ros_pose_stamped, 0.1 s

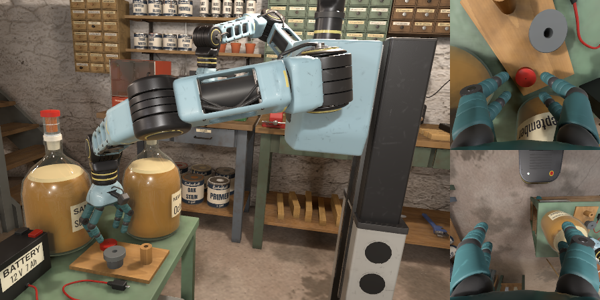R 379 -161 329, 0 0 -100, 0 100 0, 112, tips 19 -66 131, 19 66 131, -19 66 131, -19 -66 131. L 544 152 57, 0 0 -100, 49 87 0, 48, tips 19 32 131, 19 -33 131, -19 -32 132, -19 32 131. Base. Camera 123 810 487, 18 -95 -27, -98 -20 4
right_pose: {position: {x: 0.3788, y: -0.1608, z: 0.3294}, orientation: {x: 0.000, y: -1.000, z: 0.000, w: 0.001}}
right_gripper: {position: 0.1117}
right_thumb: {thumb_x: 0.0186, thumb_y: -0.0658, thumb_z: 0.1312}
right_index: {index_x: 0.0186, index_y: 0.0657, index_z: 0.1312}
right_middle: {middle_x: -0.0186, middle_y: 0.0657, middle_z: 0.1312}
right_ring: {ring_x: -0.0186, ring_y: -0.0657, ring_z: 0.1312}
left_pose: {position: {x: 0.5438, y: 0.1516, z: 0.0567}, orientation: {x: -0.251, y: -0.968, z: 0.000, w: 0.001}}
left_gripper: {position: 0.0480}
left_thumb: {thumb_x: 0.0186, thumb_y: 0.0315, thumb_z: 0.1311}
left_index: {index_x: 0.0186, index_y: -0.0327, index_z: 0.1312}
left_middle: {middle_x: -0.0186, middle_y: -0.0320, middle_z: 0.1315}
left_ring: {ring_x: -0.0186, ring_y: 0.0322, ring_z: 0.1313}
base: {forward: 0.0000, left: 0.0000, turn_left: 0.000}

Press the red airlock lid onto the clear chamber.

right_pose: {position: {x: 0.3791, y: -0.1608, z: 0.3293}, orientation: {x: 0.000, y: -1.000, z: -0.001, w: 0.001}}
left_pose: {position: {x: 0.5439, y: 0.1529, z: 0.0343}, orientation: {x: -0.251, y: -0.968, z: 0.000, w: 0.001}}
left_gripper: {position: 0.0397}
left_thumb: {thumb_x: 0.0186, thumb_y: 0.0267, thumb_z: 0.1311}
left_index: {index_x: 0.0186, index_y: -0.0278, index_z: 0.1312}
left_middle: {middle_x: -0.0186, middle_y: -0.0266, middle_z: 0.1315}
left_ring: {ring_x: -0.0186, ring_y: 0.0273, ring_z: 0.1313}
base: {forward: 0.0000, left: 0.0001, turn_left: 0.000}
